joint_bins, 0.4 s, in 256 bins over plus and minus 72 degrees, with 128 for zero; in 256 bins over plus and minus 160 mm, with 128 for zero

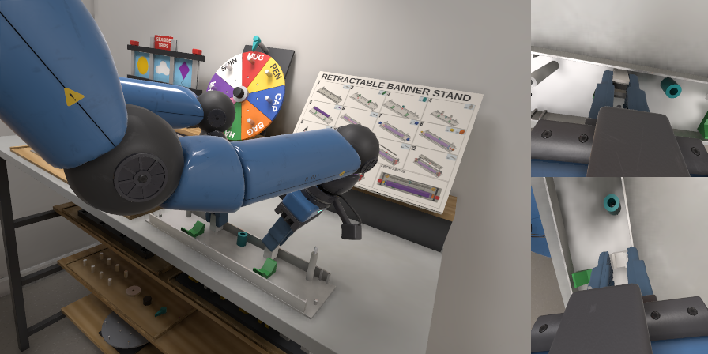R joints 21 28 69 26 -106 -104, 568 -302 969, -1 45 -89, 100 -2 -3, 21. L joints -40 41 48 -6 -81 39, 569 -158 958, 17 0 -99, -2 -100 0, 17. Torso joints 804. Base. Camera 112 -527 1258, 82 48 -32, 54 -83 15

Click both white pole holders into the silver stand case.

128 128 127 128 128 128 24 128 129 127 128 129 128 24 128 128 128 128
